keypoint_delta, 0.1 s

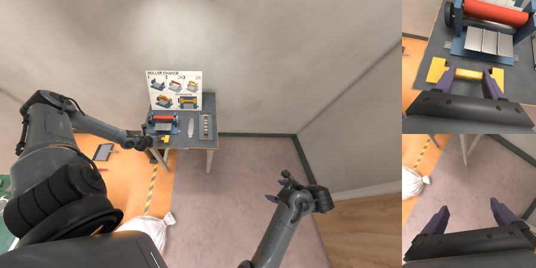R 361 696 119, -17 95 28, 76 -5 64, 94. L -319 799 479, 2 77 64, 100 0 -2, 59. Base. Head 48 58. Camera 854, 0 84 54, 100 0 0

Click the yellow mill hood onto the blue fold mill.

R500500500 L500494500490500500510500500 B500500500 E500500
